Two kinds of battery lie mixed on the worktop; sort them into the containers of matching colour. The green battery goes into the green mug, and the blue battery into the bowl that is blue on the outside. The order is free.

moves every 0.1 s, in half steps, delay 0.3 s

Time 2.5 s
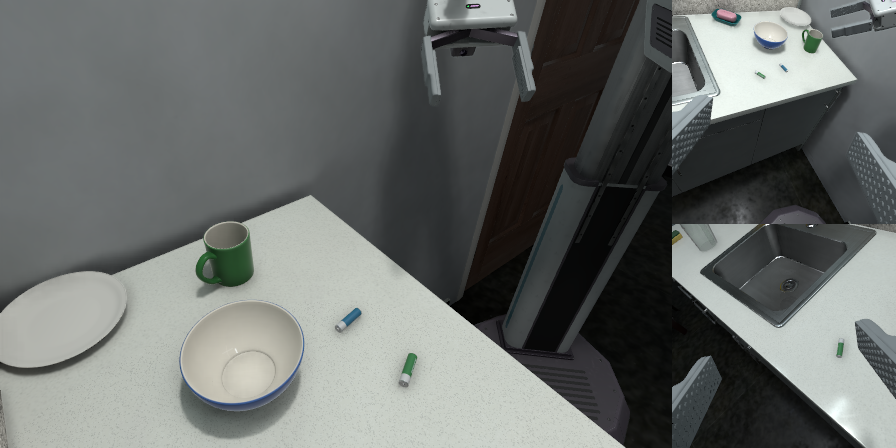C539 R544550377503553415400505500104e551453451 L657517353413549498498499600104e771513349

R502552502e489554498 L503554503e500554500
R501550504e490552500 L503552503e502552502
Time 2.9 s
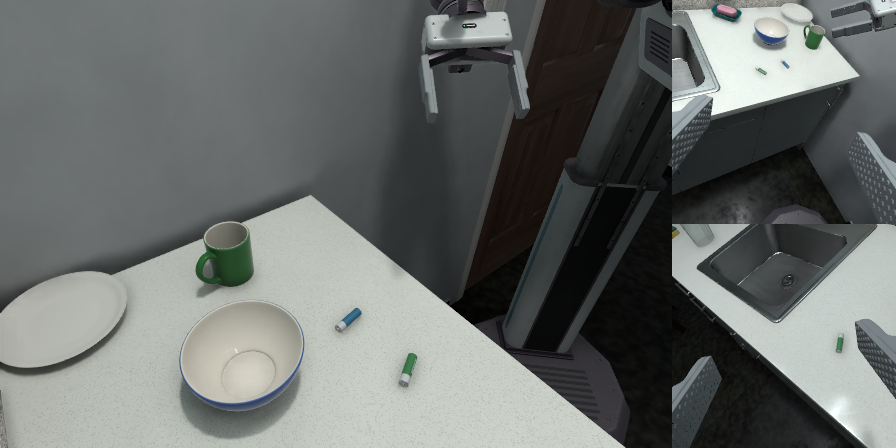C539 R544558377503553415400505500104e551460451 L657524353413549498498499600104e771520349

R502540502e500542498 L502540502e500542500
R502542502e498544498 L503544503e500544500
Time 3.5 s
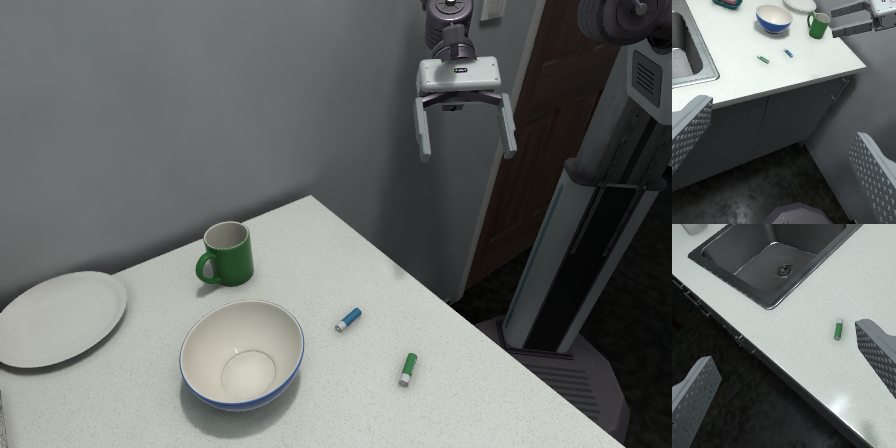C539 R544572377503553415400505500104e549475451 L657539353413549498498499600104e772534349

R503542503e498544498 L503542503e500544500
R502542502e500544498 L502542502e500544500
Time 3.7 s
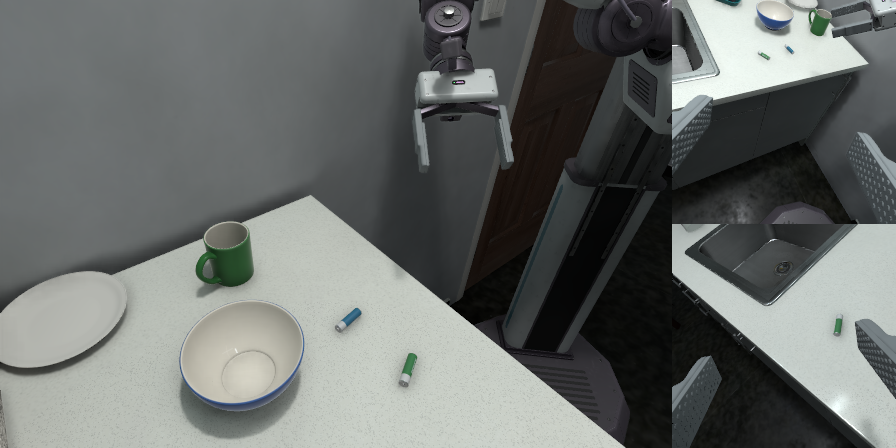C539 R544576377503553415400505500104e549479451 L657543353413549498498499600104e771539349

R500540502e502542500 L502542502e500544500
R500540502e502542500 L502540502e500544500
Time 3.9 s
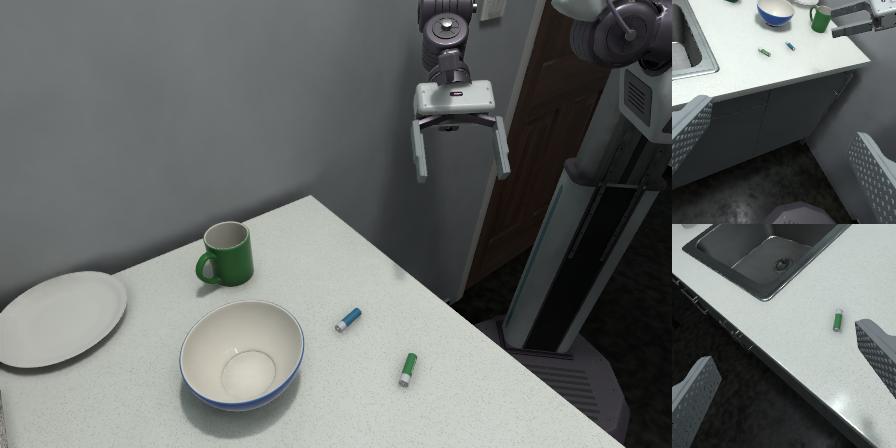C539 R544581377503553415400505500104e550483451 L657547353413549498498499600104e771543349

R503542503e500544498 L503542503e500544500
R502540502e500542498 L503542503e500544500
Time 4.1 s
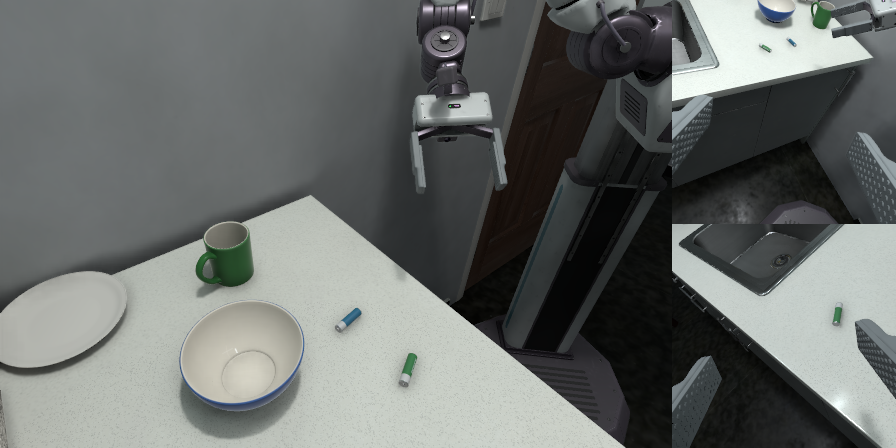C539 R544585377503553415400505500104e549488451 L657552353413549498498499600104e771547349

R502536502e503538497 L500538502e498540498
R500524502e512528497 L500526502e498532498
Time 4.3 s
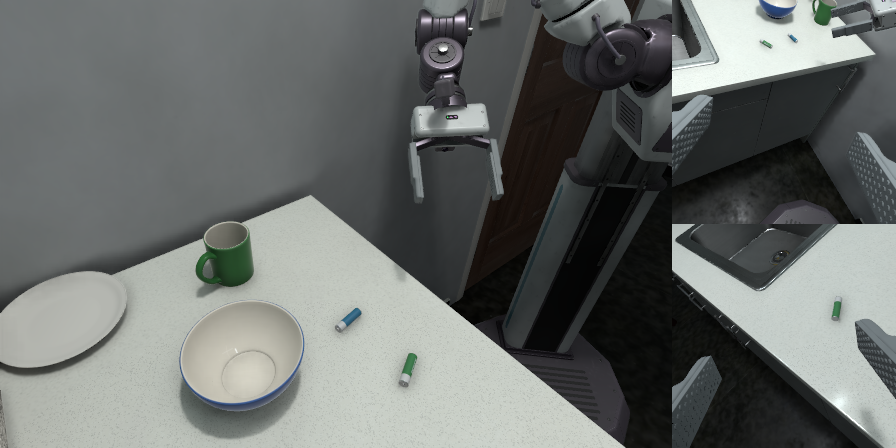C539 R544589377503553415400505500104e550492451 L657555353413549498498499600104e771552349

R503514503e509516496 L502514502e498518498
hold
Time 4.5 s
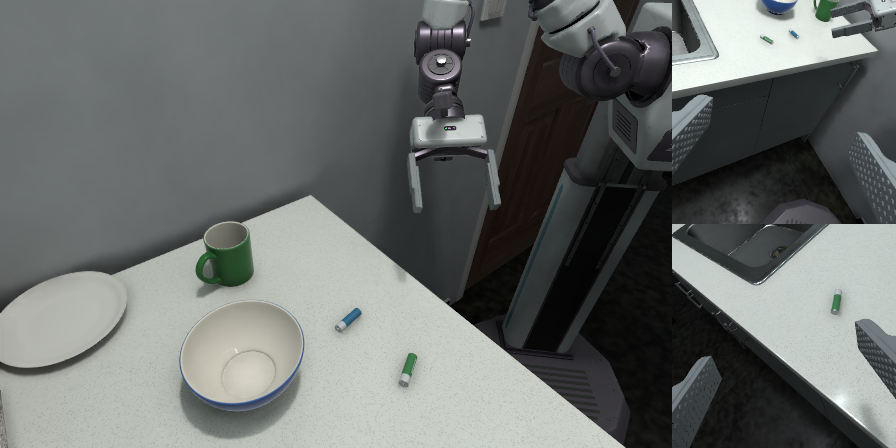C539 R544594377503553415400505500104e550497451 L657561353413549498498499600104e772557349

hold
R500500502
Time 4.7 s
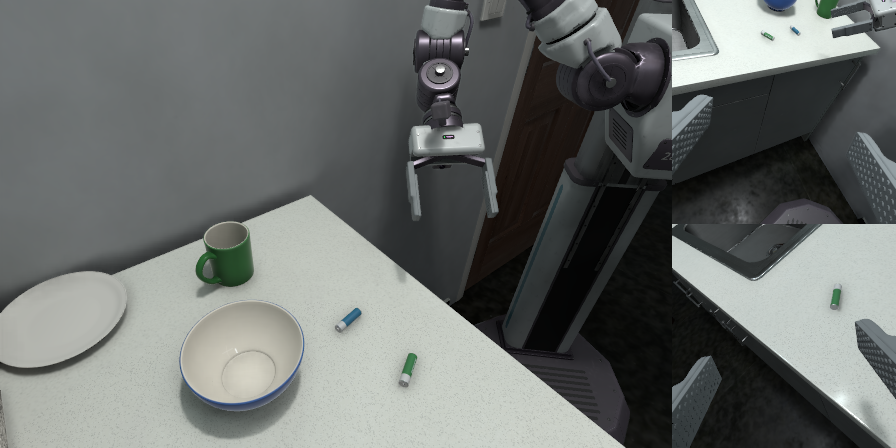C539 R544597377503553415400506500104e551500451 L657564353413549498498499600104e771560349

hold
hold
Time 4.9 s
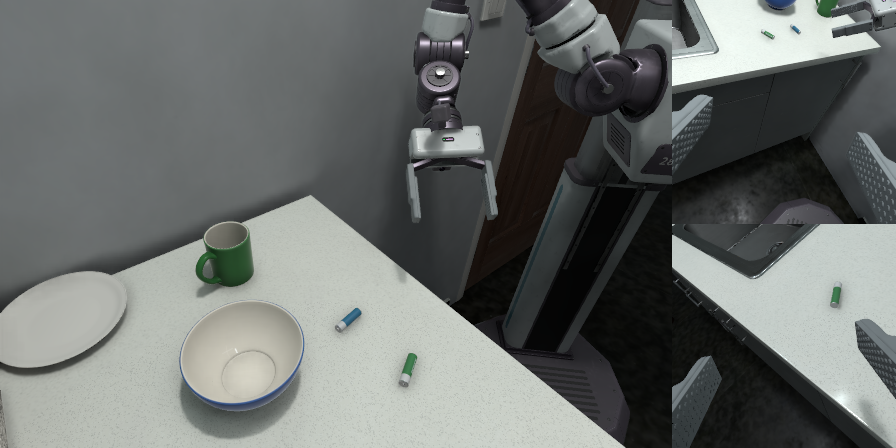C539 R544598377503553415400505500104e551500451 L657564353413549498498499600104e771561349

R479508490510510498460
R456518479518520496460
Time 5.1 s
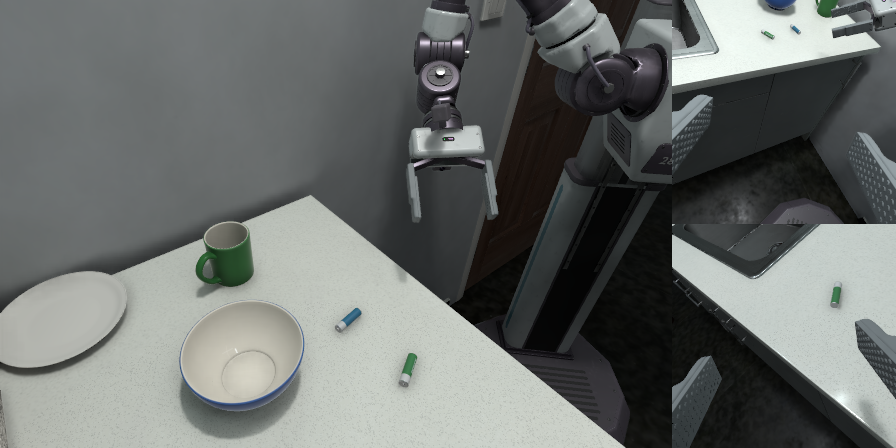C539 R544598377503553415400505500104e551501451 L657564353413549498498499600104e771561349

R443524472523526495460
R438526470527530494460
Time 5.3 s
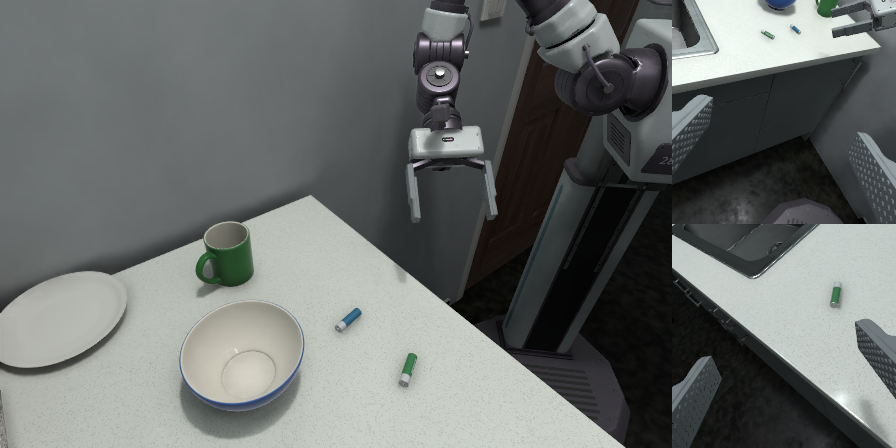C539 R544598377503553415400505500104e551501451 L657564353413549498498499600104e771561349

R439526472527530494460e518480414
R439528474527530494460e516486431 L503498503
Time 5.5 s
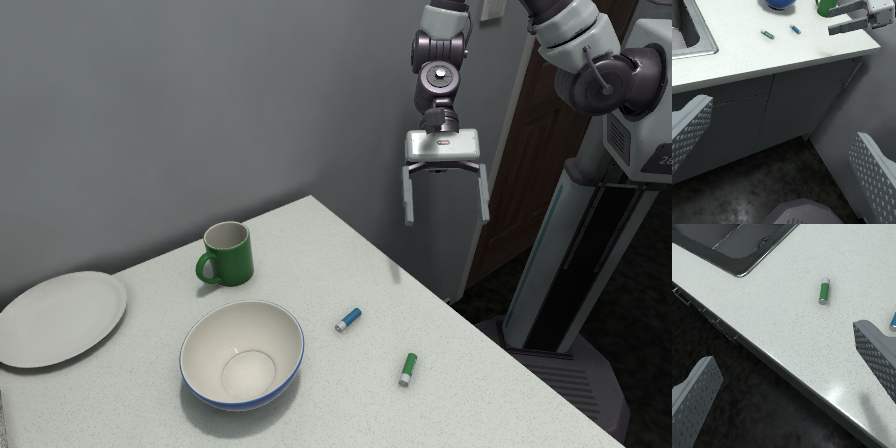C539 R540600375498558418400507507097e552499446 L657564353413549498498499600104e771561349

R440528476527530494460e510494445
R440526476527530494466e505500446
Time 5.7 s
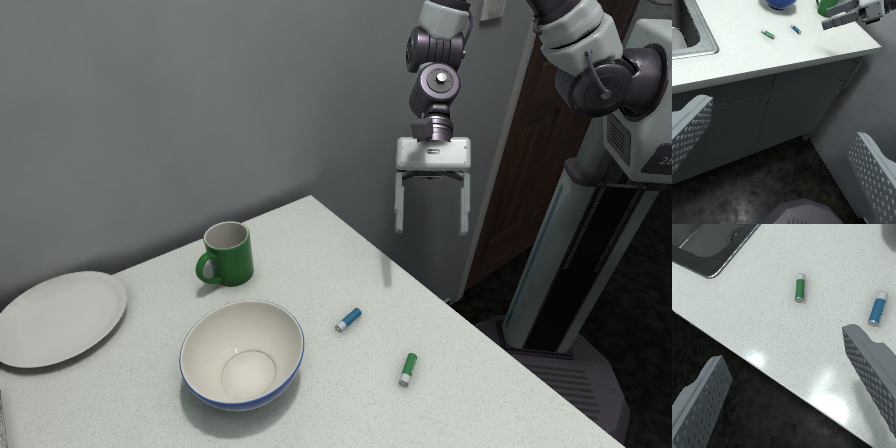C539 R533603372492565425402508518080e553496436 L657564353413549498498499600104e771561349

R442528476527530494500e500508445
R443530475527530494500e494516444 L500500502
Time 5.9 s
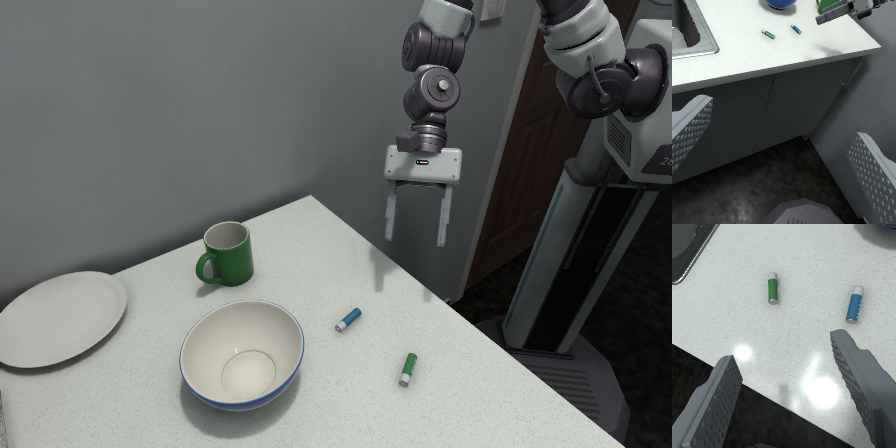C539 R528605369487571431404508526067e554495429 L657565353413549498498499600104e771561349

R446534477527530494500e486526444
R448536479527530494500e477534443
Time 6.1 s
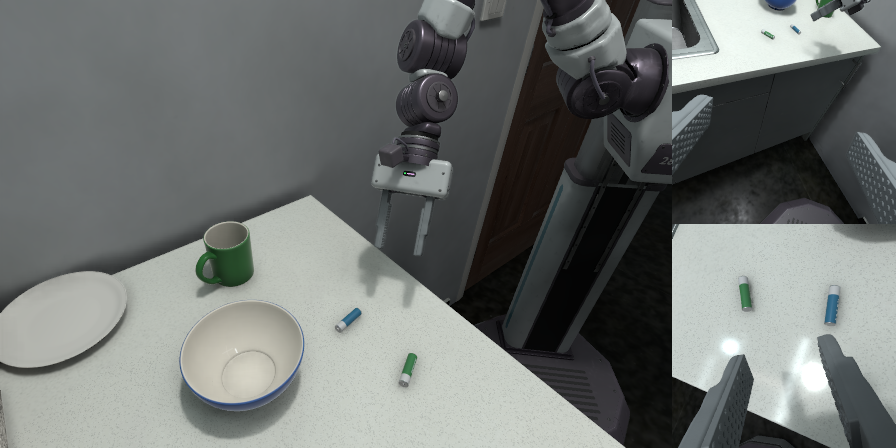C539 R522608367482578440407507537049e555495424 L657564353413549498498499600104e771560349

R456540487525528494500e476540446
R467540491521524495500e479540449
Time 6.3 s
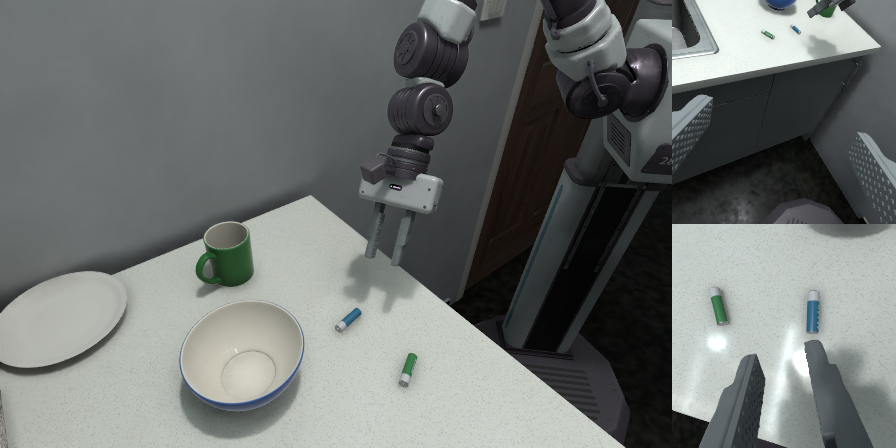C539 R514612363477585453413504549028e554497419 L657564353413549498498499600104e771561349

R483526498514516497500e486528466
hold
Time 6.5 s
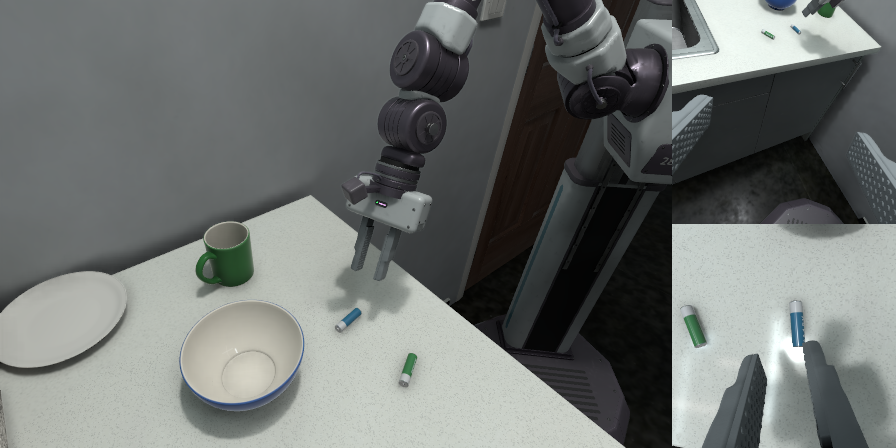C539 R509616360475590464419501559028e552500413 L657564353413549498498499600104e771560349

hold
R503496505
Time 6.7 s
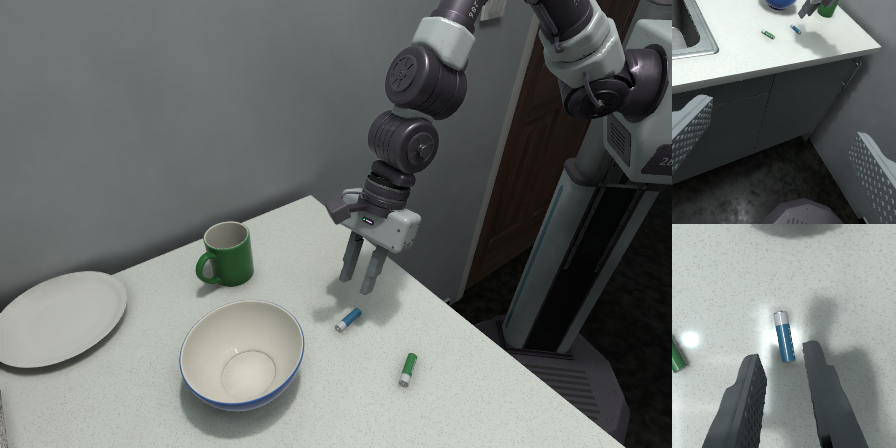C539 R505621359474593474425498566028e550504408 L657564353413549498498499600104e771561349

hold
hold
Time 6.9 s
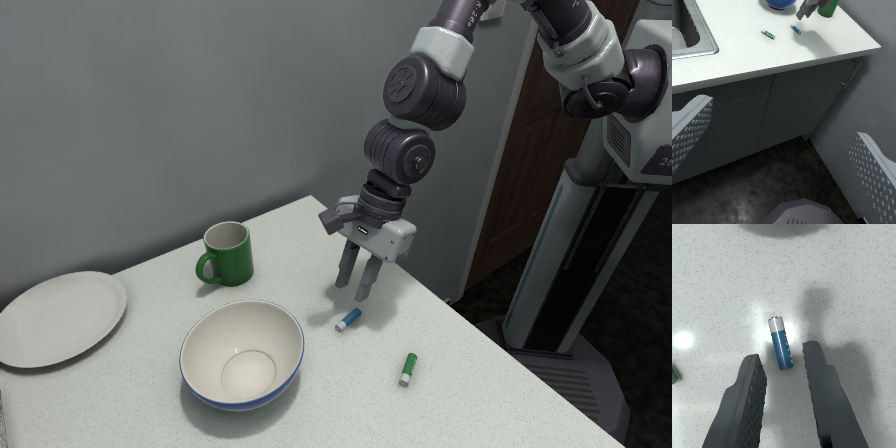C539 R504622359474594477427496568028e549505407 L657564353413549498498499600104e771560349

hold
R502498502
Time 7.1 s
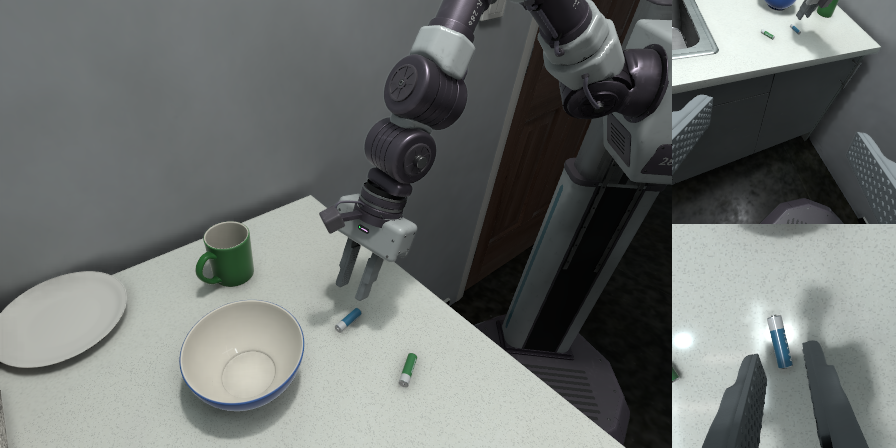C539 R504622359474594477427496568028e549505407 L657564353413549498498499600104e771560349

hold
R503496503
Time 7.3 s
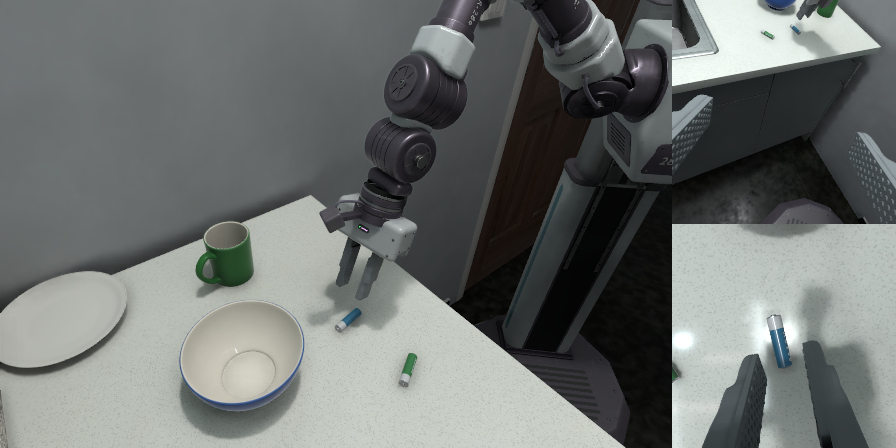C539 R504622359474594477427496568028e549505407 L657564353413549498498499600104e771561349

hold
hold
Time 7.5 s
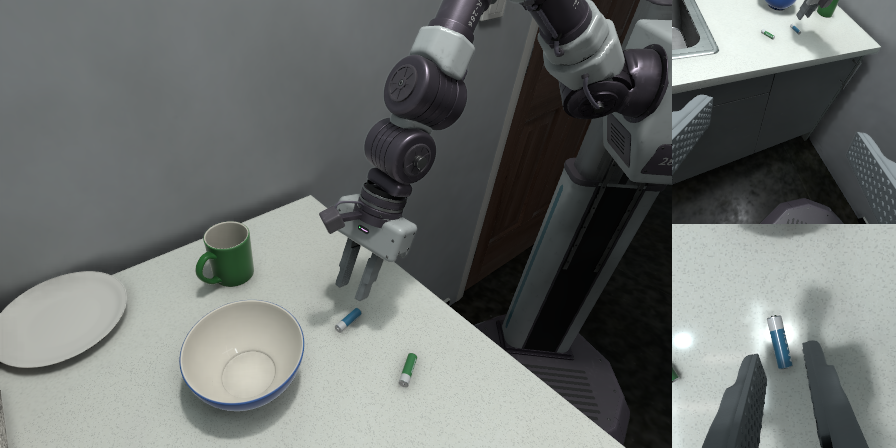C539 R504622359474594477427496568028e549505407 L657564353413549498498499600104e771561349

hold
R501520496e483520496
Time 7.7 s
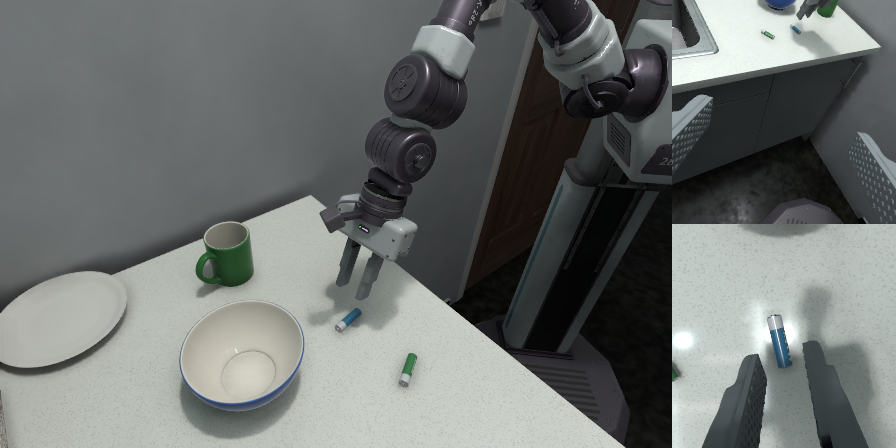C539 R504622359474594477427496568028e549505407 L657564353413549498498499600104e771561349

R500542490e466540495
R497558486e454556498
R493558485498502502500e459556492
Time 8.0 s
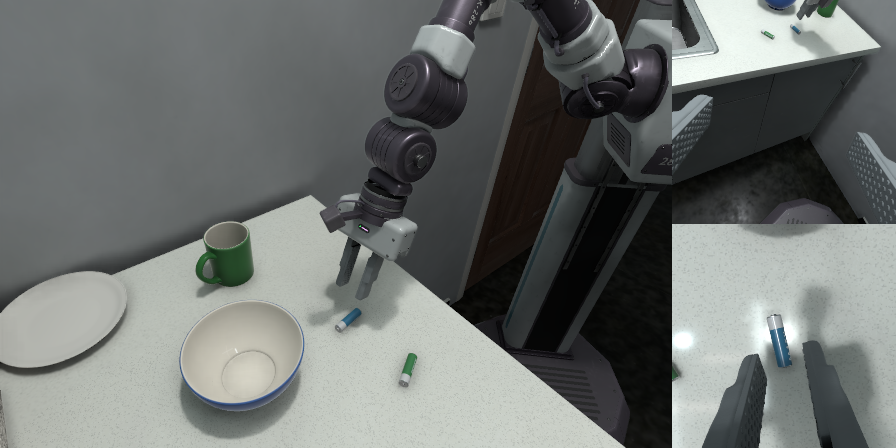C539 R504622359474594477427496568028e549505407 L657564353413549498498499600104e771561349

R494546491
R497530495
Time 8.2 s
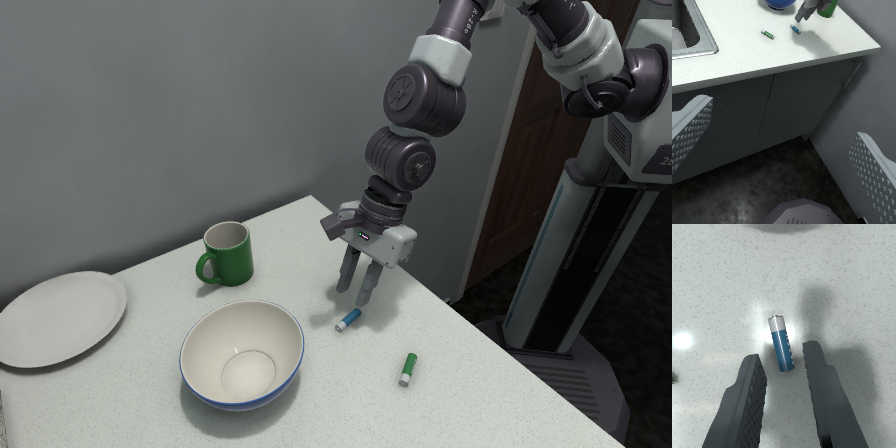C539 R504626358474594477426496568028e546509407 L657564353413549498498499600104e771561349

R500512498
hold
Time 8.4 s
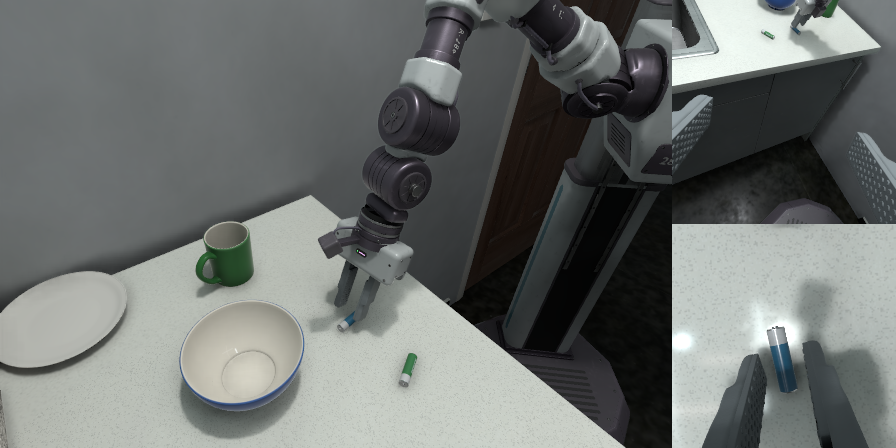C539 R503633356473594477427496568028e541515407 L657564353413549498498499600104e771560349

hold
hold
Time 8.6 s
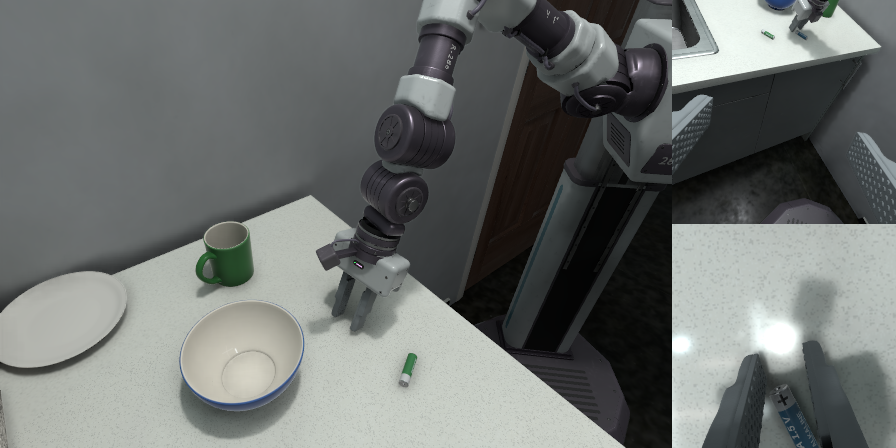C539 R502636356473593477427496568028e540518405 L656564353413549498498499600104e771560349

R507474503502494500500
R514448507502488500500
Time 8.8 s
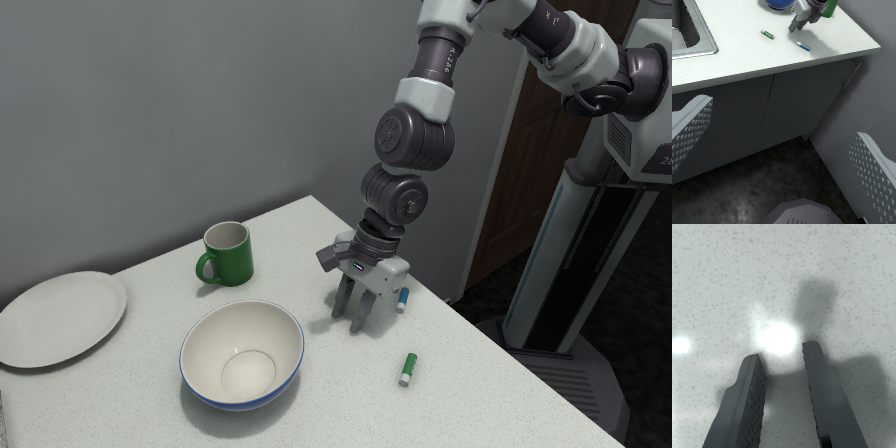C539 R502636356473593476427496568028e539518405 L657564353413549498498499600104e771560349

R537438521502478500500e512458555
R564448539502468500500e507462572
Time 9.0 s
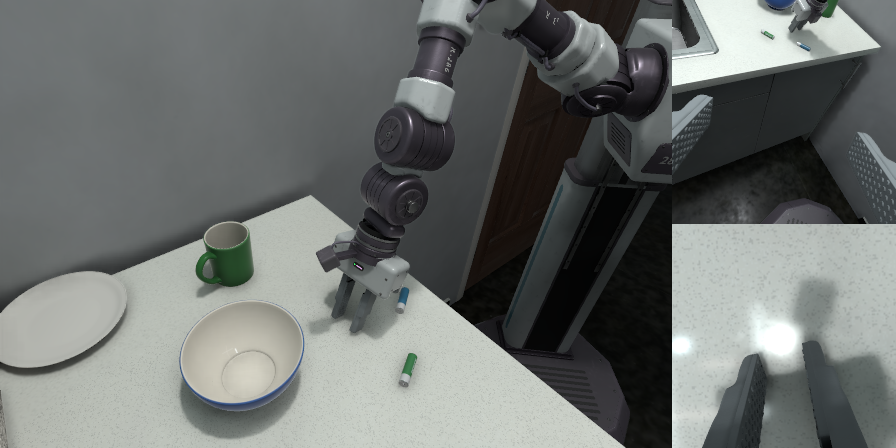C539 R502636356473593476427496568028e539518405 L657564353413549498498499600104e771560349

R580464548502462500500e501474582
R582476548504460499500e505478569
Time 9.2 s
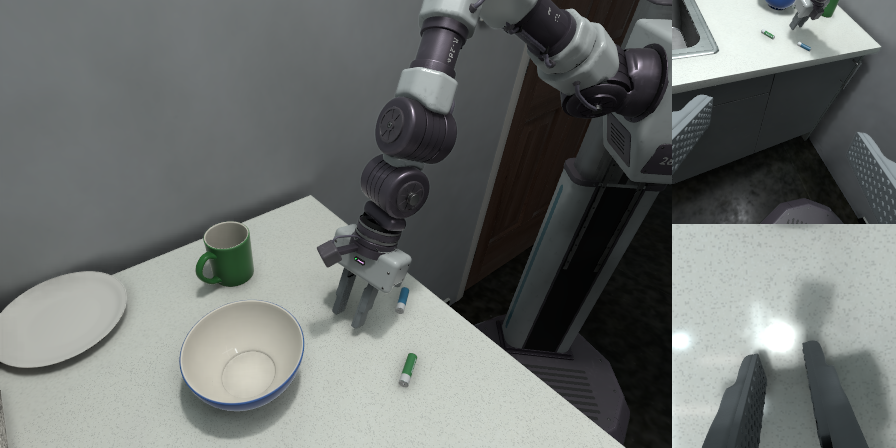C539 R503632356474594476424496565028e541514407 L656565353413549498498499600104e771561349

R575488543504464499500e509482549
R563492535504470499500e511482532
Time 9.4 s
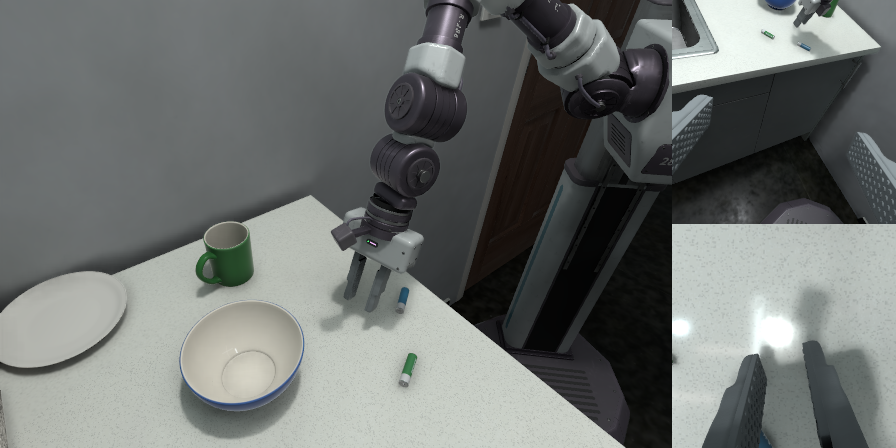C539 R509626359477594474418495557028e542510416 L657564353413549499498499600104e771561349

R540496522502482500500e508490517
hold
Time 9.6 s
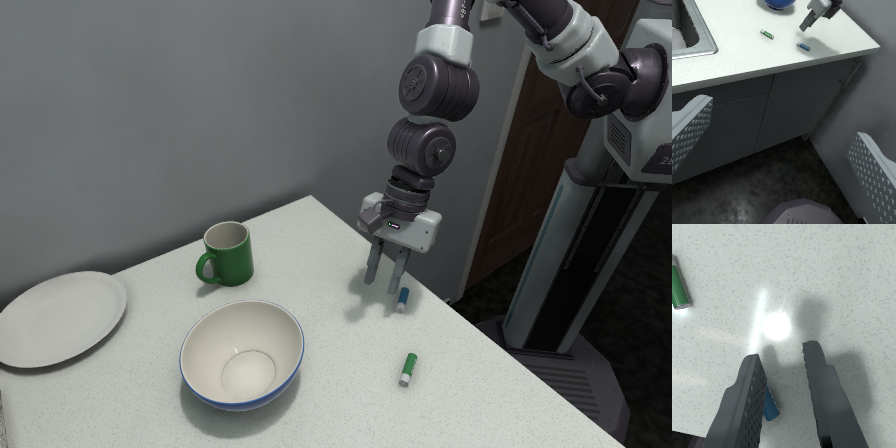C539 R518624364481594472411495544028e542508424 L657564354413549498498499600104e771561349

hold
hold
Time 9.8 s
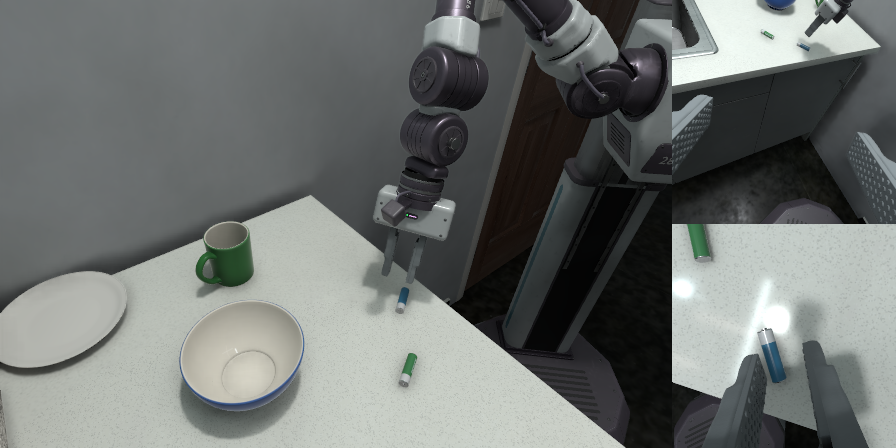C539 R524623368484594471406495534028e543506428 L657564353413549498498499600104e771561349

R500498502
hold
